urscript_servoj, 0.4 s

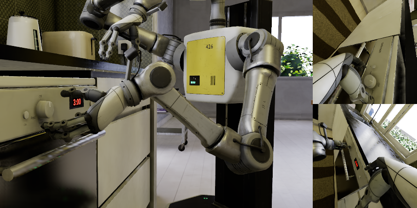R joints 106 42 -65 113 -102 98 -88, 487 18 912, 0 0 -100, 100 0 0, 104, tips 9 -10 133, 25 112 135, 7 113 135, -11 113 131. L joints 27 20 -7 110 22 -67 138, 758 221 774, 70 -71 0, -49 -49 72, 84, tips 10 0 134, 26 -101 136, 7 -100 135, -11 -44 72. Torso joints 456. Camera 961 905 836, -56 -83 -7, -83 56 0
servoj([1.8431, 0.7273, -1.1286, 1.9663, -1.7814, 1.7104, -1.5381]) # right
rq_move(0) # right
set_thumb([0.009, -0.010, 0.133]) # right
set_index([0.025, 0.112, 0.135]) # right
set_middle([0.007, 0.113, 0.135]) # right
set_ring([-0.011, 0.113, 0.131]) # right
servoj([0.4704, 0.3577, -0.1272, 1.9285, 0.3863, -1.1655, 2.4017]) # left
rq_move(47) # left
set_thumb([0.010, 0.000, 0.134]) # left
set_index([0.026, -0.101, 0.136]) # left
set_middle([0.007, -0.100, 0.135]) # left
set_ring([-0.011, -0.044, 0.072]) # left
set_torso([0.456])

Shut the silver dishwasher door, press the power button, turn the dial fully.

servoj([0.4996, 0.3343, -0.1420, 1.8860, 0.3617, -1.1536, 2.4050]) # left
rq_move(124) # left
set_thumb([0.013, -0.016, 0.134]) # left
set_index([0.026, -0.085, 0.136]) # left
set_middle([0.007, -0.083, 0.135]) # left
set_ring([-0.011, -0.044, 0.071]) # left
